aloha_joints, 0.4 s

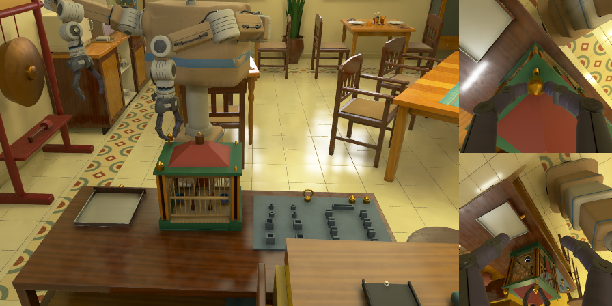R joints 132 60 -125 127 -65 19 -8, 325 -303 359, 7 24 -97, -97 26 0, 69, tips 0 -43 146, 0 42 147. L joints 103 -4 -113 77 -69 18 144, 408 64 270, 0 0 -100, -89 45 0, 18, tips 0 18 145, 0 -16 146. Torso joints 736. Base. Camera 1515 664 854, -84 -29 -47, -32 95 -1
[1.794, -0.061, -1.979, 1.337, -1.211, 0.309, 2.509, 0.14, 0.000, 0.018, 0.145, 0.000, -0.016, 0.146, 2.297, 1.042, -2.174, 2.218, -1.141, 0.339, -0.131, 0.55, 0.000, -0.043, 0.146, 0.000, 0.042, 0.147, 0.736, 0.000, 0.000, 0.000]

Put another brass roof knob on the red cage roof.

[1.794, -0.050, -1.977, 1.354, -1.211, 0.301, 2.513, 0.02, 0.000, 0.006, 0.141, 0.000, 0.002, 0.138, 2.297, 1.042, -2.174, 2.218, -1.141, 0.339, -0.130, 0.55, 0.000, -0.043, 0.146, 0.000, 0.043, 0.147, 0.736, 0.000, 0.000, 0.001]
